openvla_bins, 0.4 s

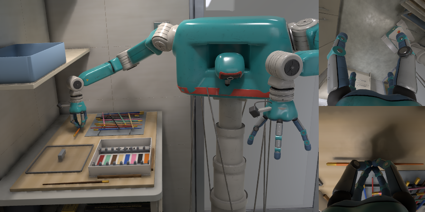R -391 98 1657, 4 96 28, 73 -22 65, 3, tips 0 -8 122, 9 0 123, 0 9 123, -9 0 123. L 320 102 908, 4 95 30, -94 -6 34, 126, tips 0 73 123, 73 0 123, 0 -73 123, -73 0 123. Base. Camera 1387, -4 -96 -29

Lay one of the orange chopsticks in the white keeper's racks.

183 119 63 127 128 128 0 128 128 128 128 128 128 128 128 128 128 128 128 128 128 128 128 128 128 255 128 128 128 128 128 128 128 128 128 128 128 128 128 128 128
